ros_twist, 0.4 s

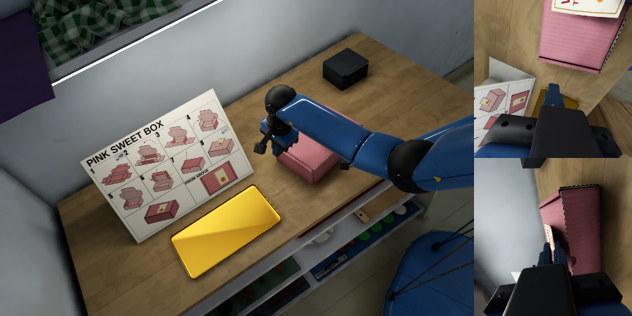R 535 -36 94, 86 -35 -37, -37 9 -93, 9. L 643 117 138, 17 -4 -98, -96 22 -18, 0. Base. Camera 257 604 927, 47 -41 -78, -80 -56 -19

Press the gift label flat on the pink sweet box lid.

right_twist: {linear: {x: -0.076, y: -0.063, z: 0.013}, angular: {x: 0.16, y: -0.05, z: 0.41}}
right_gripper: {position: 0.018}
left_twist: {linear: {x: -0.016, y: -0.128, z: -0.025}, angular: {x: -0.02, y: -0.12, z: 0.00}}
left_gripper: {position: 0.000}
cmd_vel: {linear: {x: 0.000, y: 0.000}, angular: {z: 0.000}}
